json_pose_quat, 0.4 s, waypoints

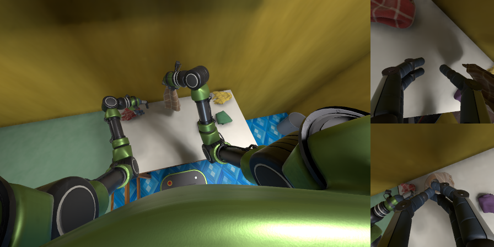R 584 -25 355, 57 14 -81, -17 -94 -28, 0, tips 0 -3 145, 12 6 147, -12 -1 146. L 614 174 135, 18 -31 -93, 40 -84 36, 30, tips 0 24 145, 12 -23 146, -12 -23 147. Base. Head -11 63. Camera 96 -11 853, 44 -9 -89, -19 -98 0
{"right": {"position": [0.584, -0.025, 0.355], "rotation": [0.113, -0.944, 0.123, -0.286], "gripper": 0.000, "thumb": [0.000, -0.003, 0.145], "index": [0.012, 0.006, 0.147], "middle": [-0.012, -0.001, 0.146]}, "left": {"position": [0.614, 0.174, 0.135], "rotation": [0.176, 0.959, 0.216, 0.055], "gripper": 0.030, "thumb": [0.000, 0.024, 0.145], "index": [0.012, -0.023, 0.146], "middle": [-0.012, -0.023, 0.147]}, "base": [0.000, 0.000, 0.000], "head": [-0.192, 1.098]}

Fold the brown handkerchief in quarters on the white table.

{"right": {"position": [0.581, -0.052, 0.356], "rotation": [0.122, -0.945, 0.033, -0.301], "thumb": [0.000, 0.020, 0.130], "index": [0.012, -0.016, 0.136], "middle": [-0.012, -0.019, 0.136]}, "left": {"position": [0.598, 0.138, 0.143], "rotation": [0.248, 0.918, 0.306, -0.039], "thumb": [0.000, 0.024, 0.146], "index": [0.012, -0.023, 0.147]}, "head": [-0.193, 1.098]}
